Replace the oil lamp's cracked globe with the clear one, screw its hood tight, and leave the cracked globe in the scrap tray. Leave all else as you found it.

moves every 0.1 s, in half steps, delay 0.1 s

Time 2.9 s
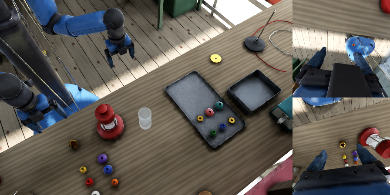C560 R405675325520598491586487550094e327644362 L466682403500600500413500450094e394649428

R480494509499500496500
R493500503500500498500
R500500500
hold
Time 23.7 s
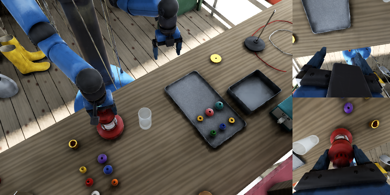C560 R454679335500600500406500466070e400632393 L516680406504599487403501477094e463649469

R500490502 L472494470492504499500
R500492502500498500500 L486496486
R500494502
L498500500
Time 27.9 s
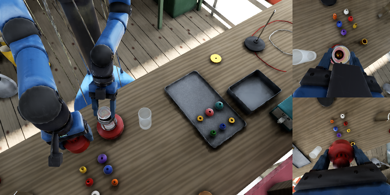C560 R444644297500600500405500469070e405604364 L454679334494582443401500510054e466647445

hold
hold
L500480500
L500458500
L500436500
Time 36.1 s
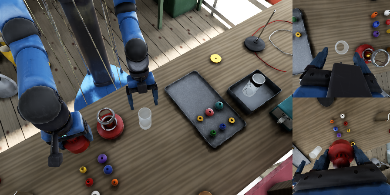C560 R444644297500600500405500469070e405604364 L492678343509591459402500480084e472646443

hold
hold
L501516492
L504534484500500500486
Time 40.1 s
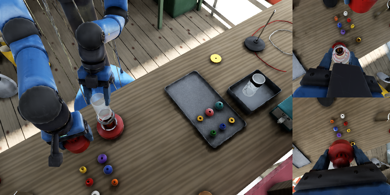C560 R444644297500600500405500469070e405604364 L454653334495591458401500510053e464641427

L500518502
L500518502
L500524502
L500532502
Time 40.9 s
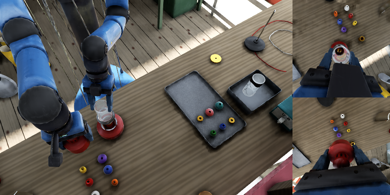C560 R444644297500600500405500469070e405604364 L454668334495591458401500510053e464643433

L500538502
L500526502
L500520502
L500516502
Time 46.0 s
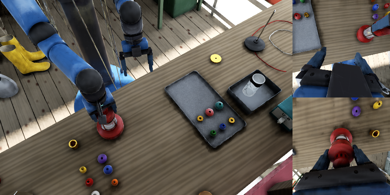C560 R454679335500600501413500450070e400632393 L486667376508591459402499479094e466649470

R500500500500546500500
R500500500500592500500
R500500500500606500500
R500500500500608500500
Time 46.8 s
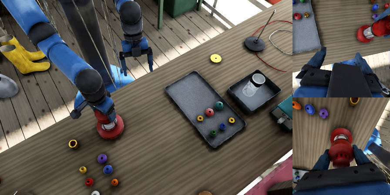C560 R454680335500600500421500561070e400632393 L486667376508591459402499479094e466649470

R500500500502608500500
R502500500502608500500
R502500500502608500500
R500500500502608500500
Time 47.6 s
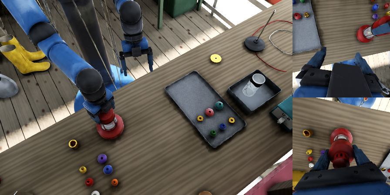C560 R454680335500600500569500573070e400633393 L486667376508591459402499479094e466649470

R500500498502608500500
R500500498500608500500
R500500498500606500500
R500500498500608500500
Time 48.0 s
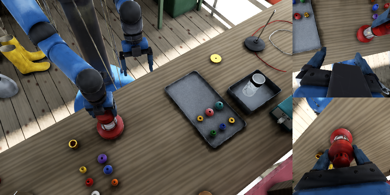C560 R454680335500600501600500498070e400632393 L486667376508591459402499479094e466649470

R500500498500608500500
R500500498500608500500
R498500498500608502500
R498500498500608502500
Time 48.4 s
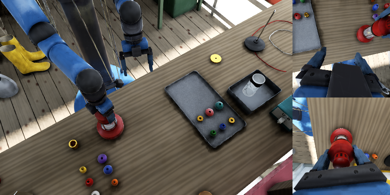C560 R454680335500600500566500425070e400632393 L486667376508591459402499479094e466649470

R498500500500608500500
R498500500502606500500
R498500500502606500500
R498500500502600502514
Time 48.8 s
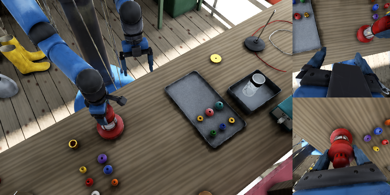C560 R454680335500600500489500401070e400633393 L486667376508591459402499479094e466649470

R500500500502562502513
R500500500500522500500
hold
R500500502502492500500
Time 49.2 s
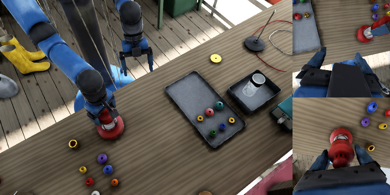C560 R454680335500600500443500418084e400632393 L486667376508591459402499479094e466649470

R500498502502452500500
R500498500500412500500
R500500500500396498500
R500500500500392498500
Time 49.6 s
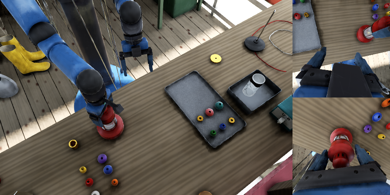C560 R454680335500600501475500403083e400632393 L486667376508591459402499479094e466649470

R498500500500392500500
R500498500500392500500
R500498500500392498500
R500500500500394498500
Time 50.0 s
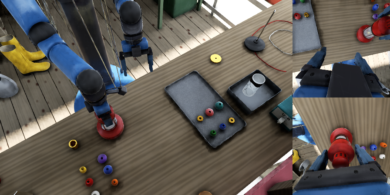C560 R454680335500600501555501417083e400632393 L486667376508591459402499479094e466649470

R500500502500394500500
R500498502500392500500
R500498500500392500500
R500500500500392500500
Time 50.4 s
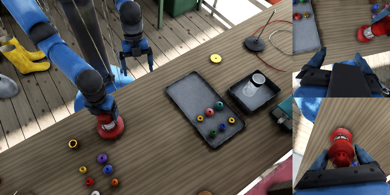C560 R454680335500600501599500484083e400632393 L486667376508591459402499479094e466649470

R500500500500394498500
R500500500500394498500
R500498500500392500500
R500498500500392500500
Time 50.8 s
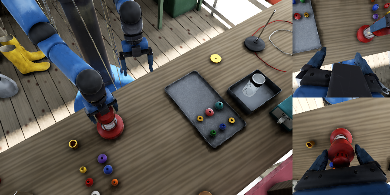C560 R454680335500600501578499562083e400632393 L486667376508591459402499479094e466649470

R500500500500392500500
R500500500500394500500
R500498500500394498500
R500498502500392498500
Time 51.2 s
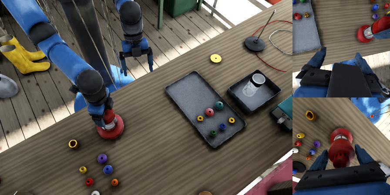C560 R454680335500600501507499600083e401632392 L486667376508591459402499479094e466649470

R498500502498392500500
R500500500498400500500
R500500500500440500500
R500498500500480500500
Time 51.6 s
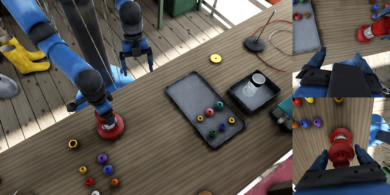C560 R454680335500600500432500573083e400632393 L486667376508591459402499479094e466649470

hold
R500500500500500500479
hold
hold
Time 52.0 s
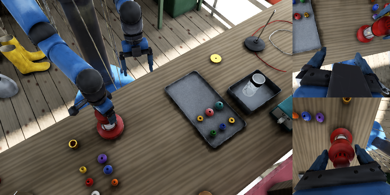C560 R454680335500600500426500567083e400632393 L486667376508591459402499479094e466649470

hold
hold
hold
hold
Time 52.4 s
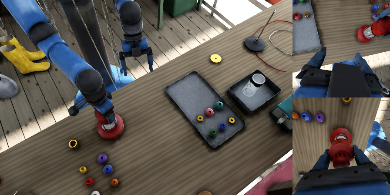C560 R454680335500600500426500567071e400632393 L486667376508591459402499479094e466649470

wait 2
R500500500500546500500
R500502500500594500500
R500502500500606500500
R500502500500606500500
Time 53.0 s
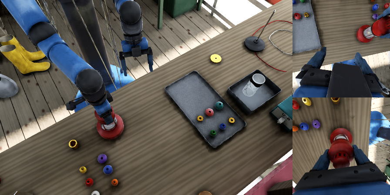C560 R454680335500600500454500589071e400632393 L486667376508591459402499479094e466649470

R500502500500608500500
R500502500500608500500
R500502500500608500500
R500502500502606502500
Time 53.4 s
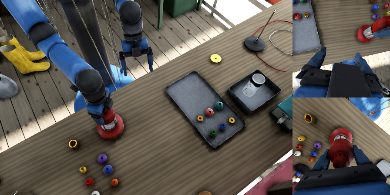C560 R454680335500600500534500594071e400633393 L486667376508591459402499479094e466649470

R500502500502606502500
R500502500500608500500
R500502498500608500500
R500502498500608500500
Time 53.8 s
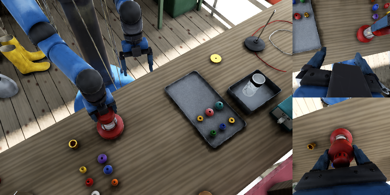C560 R454680335500600500592500538071e400632393 L486667376508591459402499479094e466649470

R500502498500608502500
R500502498500606502500
R500502500500606502500
R500502500502608502500
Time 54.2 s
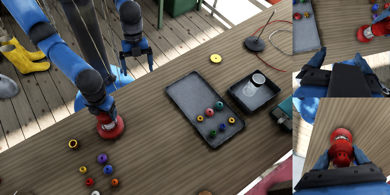C560 R454680335500600500591500457071e400632393 L486667376508591459402499479094e466649470

R500502500502608502500
R500502500502606502500
R500502500502606502500
R500502500502608502500
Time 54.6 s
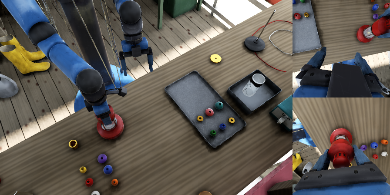C560 R454680335501600500530500404071e400633393 L486667376508591459402499479094e466649470

R500502500502608500500
R500502500502600500514
R500502500502560500512
R500502500502520500500
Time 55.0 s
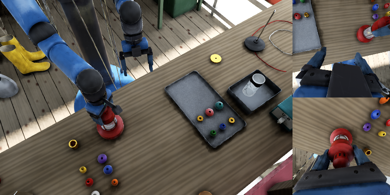C560 R454680335500600500451500413071e400633393 L486667376508591459402499479094e466649470

hold
hold
hold
R500498500500492500500
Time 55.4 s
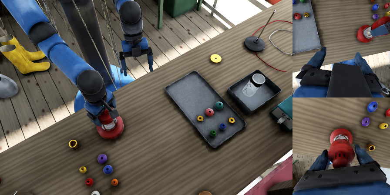C560 R454681335500600500443500418083e400632393 L486667376508591459402499479094e466649470

R500498502500454500500
R500498502500412498500
R500500500500396498500
R498500500500394500500
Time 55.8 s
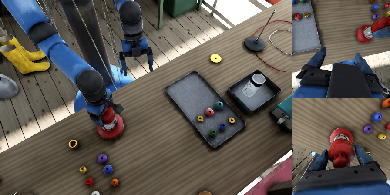C560 R454681335500600501476501403083e400632393 L486667376508591459402499479094e466649470

R500498500500392500500
R500498500500392500500
R500500500500392500500
R500500500500392498500
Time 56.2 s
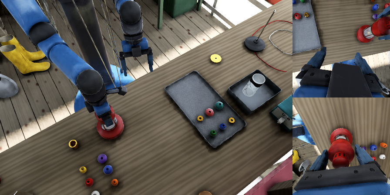C560 R454681335500600501555501417083e400632393 L486667376508591459402499479094e466649470

R500498500500392498500
R500498500500394500500
R500500500500394500500
R500500500500392500500
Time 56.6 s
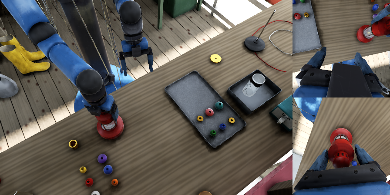C560 R454680335500600501599500484083e400632393 L486667376508591459402499479094e466649470

R500498502500392500500
R500498502500400500500
R500500500500438500500
hold
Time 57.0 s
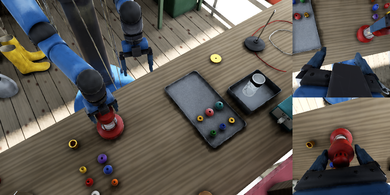C560 R454680335500600500579500561083e400632393 L486667376508591459402499479094e466649470

hold
R500498500500500500476
hold
hold
hold
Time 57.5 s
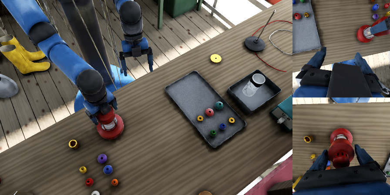C560 R454680335500600501573500568083e400632393 L486667376508591459402499479094e466649470

hold
hold
hold
hold
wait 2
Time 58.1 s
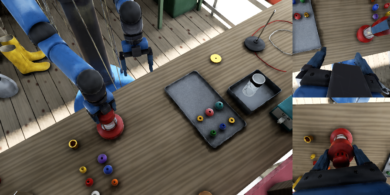C560 R454680335500600501573500568070e400632393 L486667376508591459402499479094e466649470

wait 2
R500502500500540500500
R500504500500580500500
R500504500500592500500
R500506500500592500500
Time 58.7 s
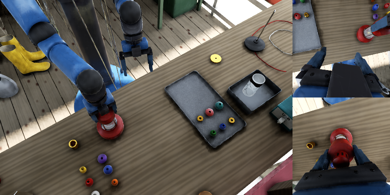C560 R454680335500600501590500543070e400632393 L486667376508591459402499479094e466649470

R500508500500592500500
R500508500500592500500
R500510500500592500500
R500512500500592502500
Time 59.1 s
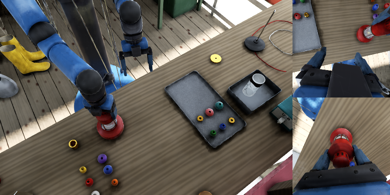C560 R454680335500600500597500474070e400632393 L486667376508591459402499479094e466649470

R500512500500594502500
R500514500500592500500
R500514500502582500500
R500514500502570500500
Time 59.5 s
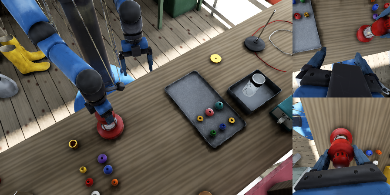C560 R454680335500600500556500417070e400632393 L486667376508591459402499479094e466649470

R502514500502556500500
R502514500502544502500
R502512500502538502500
R502512500502534500500
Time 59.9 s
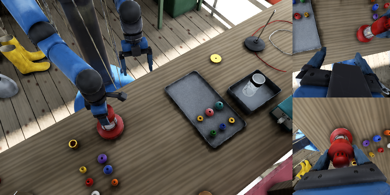C560 R454681335500600500516500401070e400632393 L486667376508591459402500479094e466649470

R500512500502522500500
hold
hold
hold
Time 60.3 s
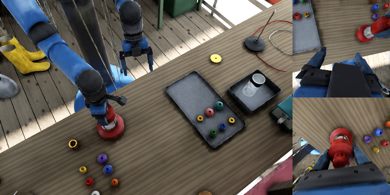C560 R454681335500600500502500400070e400632393 L486667376508591459402499479094e466649470

R500500498500500500500
hold
hold
hold
R500500500
